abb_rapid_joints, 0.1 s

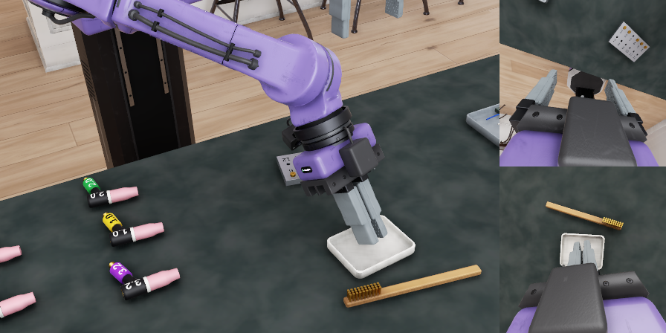R joints 100 5 55 48 87 52 -156, 751 -62 37, 54 8 -84, 16 -99 0, 7. L joints 155 0 18 93 12 -74 41, 514 137 174, 0 0 -100, 0 -100 0, 94. Torso joints 643. Camera 1154 -466 574, -68 41 -61, 55 83 -6
T_ROB_R: MoveAbsJ [100.4,5.0,55.4,48.5,87.0,52.1,-156.3], vmax, fine, tool0;
T_ROB_R: g_MoveTo 6.8;
T_ROB_L: MoveAbsJ [154.6,0.4,17.7,93.0,11.9,-74.3,40.7], vmax, fine, tool0;
T_ROB_L: g_MoveTo 94.0;
Set_torso [643.1];

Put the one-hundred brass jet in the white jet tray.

T_ROB_R: MoveAbsJ [99.3,4.8,55.2,48.0,86.7,51.2,-155.7], vmax, fine, tool0;
T_ROB_R: g_MoveTo 4.4;
